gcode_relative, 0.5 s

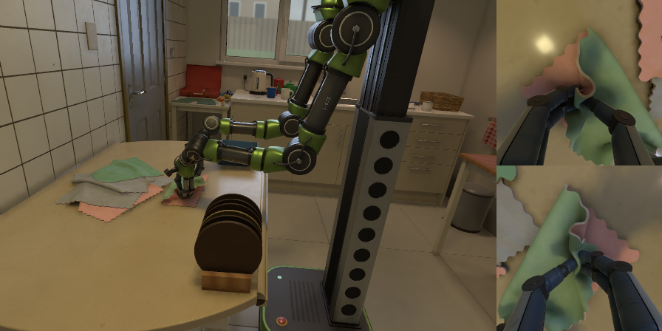R 591 -94 799, 9 9 -99, -70 -70 -12, 0, tips 0 -10 145, 12 7 146, -12 7 147. L 586 78 799, 9 -9 -99, 72 -68 13, 0, tips 0 9 145, 12 -7 146, -12 -7 146. Base. Camera 305 1119 1342, 3 -93 -36, -100 -6 6

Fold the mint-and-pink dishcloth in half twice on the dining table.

T1 G91 G1 X-0.7 Y-2.6 Z-0.9 A-2.3 B2.0 C0.0 S42.0
T1 M100 (thumb) 0.0 -17.2 1.8
T1 M100 (index) 0.0 15.5 0.9
T1 M100 (middle) 0.0 19.5 0.8
T2 G91 G1 X-7.1 Y6.1 Z-1.2 A2.0 B2.5 C4.9 S54.6
T2 M100 (thumb) 0.0 19.0 1.1
T2 M100 (index) 0.0 -20.7 0.0
T2 M100 (middle) 0.0 -22.4 -0.6
